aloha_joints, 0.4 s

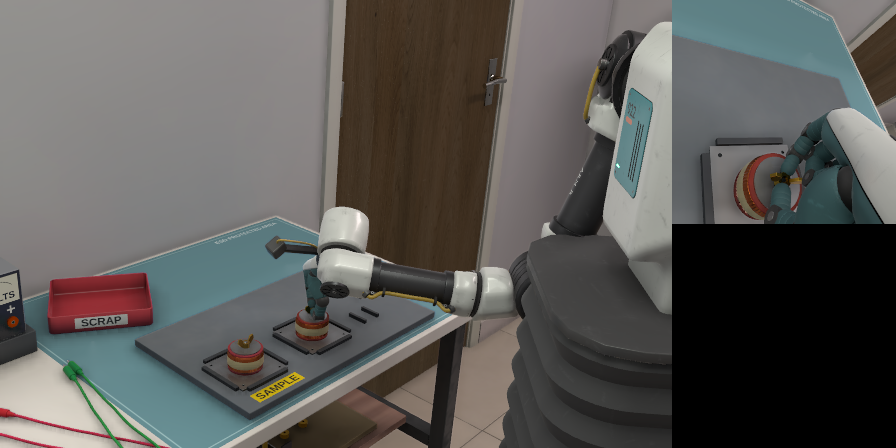R joints 10 0 87 -36 -86 75, 441 -331 53, 2 0 -100, 26 -97 0, 2, tips 18 34 106, 18 57 108, 6 45 65, -10 42 57, -22 42 52. Torso joints 435. Base. Camera 370 887 719, 3 -93 -38, -100 -6 5
[0.171, 0.002, 1.519, -0.622, -1.498, 1.303, 0.02, 0.018, 0.034, 0.106, 0.018, 0.057, 0.108, 0.006, 0.045, 0.065, -0.010, 0.042, 0.057, -0.022, 0.042, 0.052, 0.435, 0.000, 0.000, 0.000]

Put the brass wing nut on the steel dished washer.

[0.200, -0.009, 1.479, -0.647, -1.543, 1.367, 0.10, 0.019, 0.028, 0.106, 0.018, 0.063, 0.109, 0.006, 0.045, 0.065, -0.011, 0.043, 0.057, -0.021, 0.041, 0.053, 0.435, 0.000, 0.000, 0.000]
